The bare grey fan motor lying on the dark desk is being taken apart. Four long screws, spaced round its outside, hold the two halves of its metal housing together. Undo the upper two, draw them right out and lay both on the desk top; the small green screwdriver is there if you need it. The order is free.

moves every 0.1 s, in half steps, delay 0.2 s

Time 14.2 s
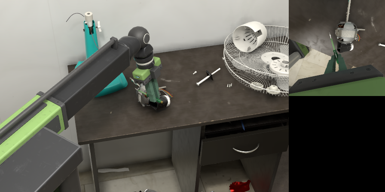C543 R499806569520597487565497576012e470741556

R384496459495550496500
R404496463495544496500
R421496468495536496500
R450498478496524498500
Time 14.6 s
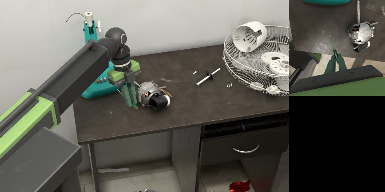C543 R480806562517596480584497554012e455741554

R471498488
hold
hold
hold
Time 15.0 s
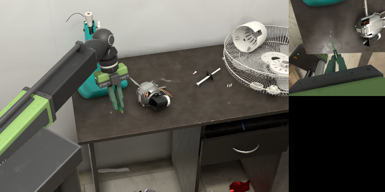C543 R472805559515596476590496543012e450741553

hold
R500504500
R500516500e502516499
R500534500e502534499
R500552500e502548496
R500568500e503558493
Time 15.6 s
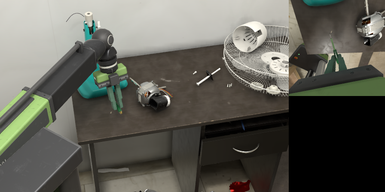C543 R471806559515596476590497543012e450743553

R500574500e503562493
R500576500e503564493
R500574500e502564496
R500574500e501562497
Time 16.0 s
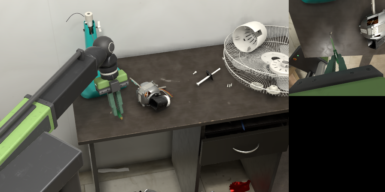C543 R471816559514596476590497543012e450752552

R500568500e498562501
R500556500e496558505
hold
hold
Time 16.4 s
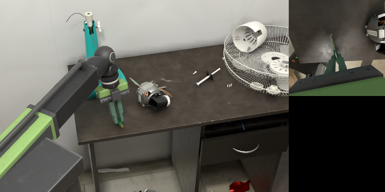C543 R472826559514596477590497543012e450762552

hold
hold
R500500500500500500516
hold
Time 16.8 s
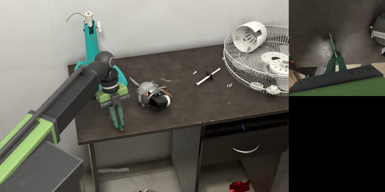C543 R472829559515596476590497543012e450765553

hold
hold
hold
hold
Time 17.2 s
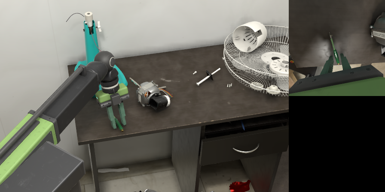C543 R472829559515596476590497543028e450765553

R498498501
R498488501e500488500
R498474501e500474500
R500462500e500462500
R500460500e500460500
R500472500
hold
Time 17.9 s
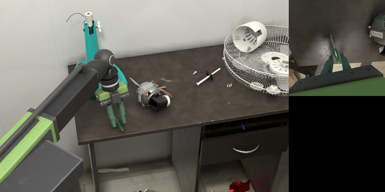C543 R471825559515596476590497543028e450760553

hold
hold
R498502501505502504500
R497506502509504506500
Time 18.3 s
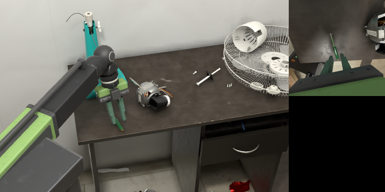C543 R472823559515596476590497543028e450759553

R495508503514508510500
R493510504516510513500
R491510508519514514500
R489510509520516516500
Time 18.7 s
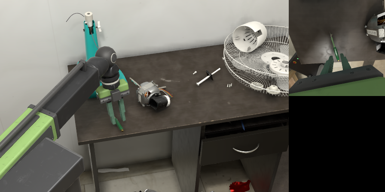C543 R471824559510598481592498540028e452758550

R489508509523520516500
R489506512525524520500
R489502512528530520500
R490498514529534522500
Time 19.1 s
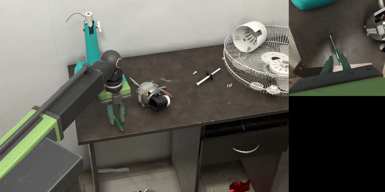C543 R469825560500600491595502531028e456759545

R488494515528540525500
R489490517528542527500
R489484517526548528500
R491478515527552530500
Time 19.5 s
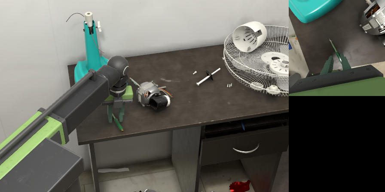C543 R468825563488599507599511512028e462758537

R491472515525556534500
R493466514524558537500
R494460513523562542500
R496454512521564546500
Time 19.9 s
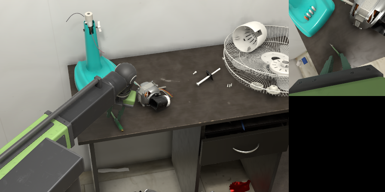C543 R466821565476594525595528487028e467758528

R499448510517566551500
R500442507515566555500
R502436506512566559500
R503432501510566563500
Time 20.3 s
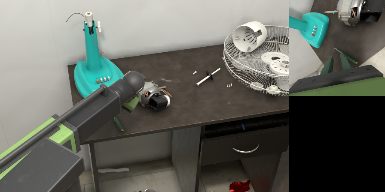C543 R466814567466583544575552460028e472758519

R504428499508564567500
R508424495507564569500
R509420492505560573500
R510418486503558577500
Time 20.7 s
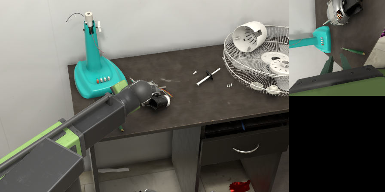C543 R467804567459567561536574443028e476758508

R511416483502552580500
R513416480501548581500
R513414477499544582500
R514416474499540582500
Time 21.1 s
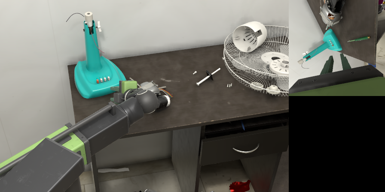C543 R468791564455549575486579440028e479758498

R515416471499536582500
R515418468498530580500
R515420468497526579500
R516424466497522576500
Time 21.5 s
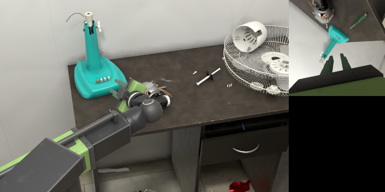C543 R471779560455530584443562447028e481758489

R516428466498518573500
R516430466498514570500
R515436468500512565500
R514442470498508559500
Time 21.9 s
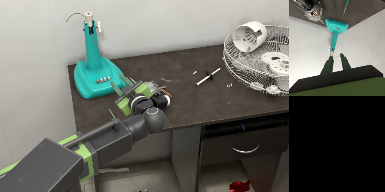C543 R473768555455514588418533454028e482758482

R512448471499506553500
R510454475501504545500
R508468483501502531500
hold
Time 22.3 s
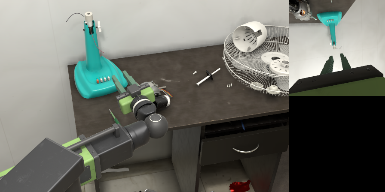C543 R475759550457501590410507457028e483758477

R502492496500500507500
hold
hold
hold
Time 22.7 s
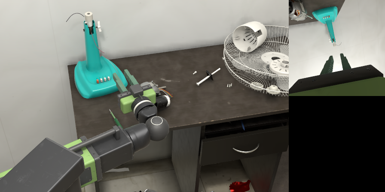C543 R476757549457498590410500457028e483758476

R498500501
R498504501
R498512501e497514499
R500524500e497526499
R500536500e499540498
R500548500e499548498
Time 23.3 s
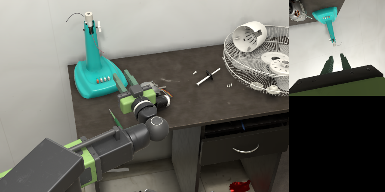C543 R476758549457498590410500457028e483760476

R500558500e499554498
R498570501e497560499
R500574500e497562499
R498574501e497562499
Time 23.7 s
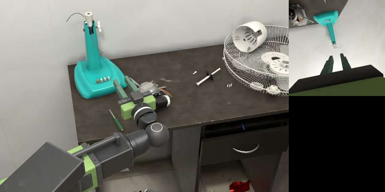C543 R476767549457498590410500457028e483768476

R500572500e499562498
R500568500e499562498
R500566500e499562498
R500566500e499562498
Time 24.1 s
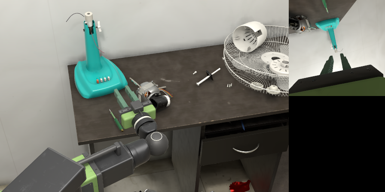C543 R476777549457500590410500457028e483778476

R500568500e497562499
R498570501e497562499
R498570501e497562499
R498568501e497562499
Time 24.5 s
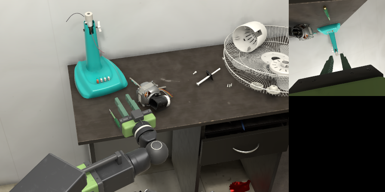C543 R476787549457500590410500457028e483788476

R500568500e499562498
R500566500e499562498
R500566500e499562498
R500568500e499562498
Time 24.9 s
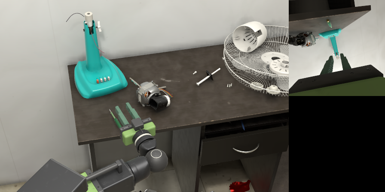C543 R476797549457500590410500457028e483798476

R500566500e499562498
R500568500e499562498
R500566500e499562498
R500566500e497562499
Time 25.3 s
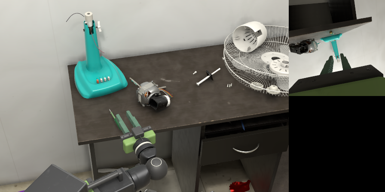C543 R476807549457499590410500457028e483808476

R500566500e497562499
R498566501e497562499
R498560501e497562499
R498552501e497560499
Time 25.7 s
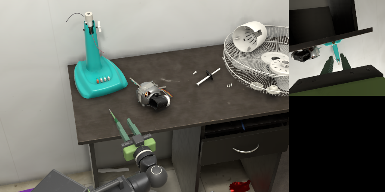C543 R476817549457499590410500457028e483818476

R500542500e499548498
R500528500e499532498
R500516500e499518498
hold
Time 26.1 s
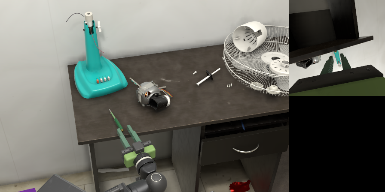C543 R476824549457498590410500457028e483826476

hold
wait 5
R495500511
R488502522
R482504538
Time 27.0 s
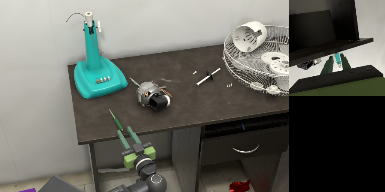C543 R476825549457498590410500457028e483826476

R477504549499500498500
R474506555
R474506558497500499500
R476504551
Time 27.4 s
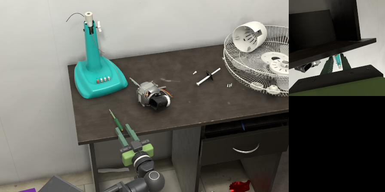C543 R473826555457499590410500457028e481826481

R480504542
R487502528
hold
hold
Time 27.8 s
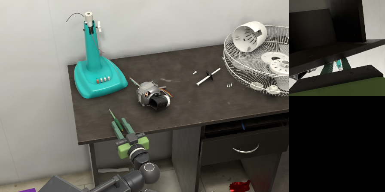C543 R470826562457500590410500457028e478826488

hold
R498500501500500500472
hold
hold
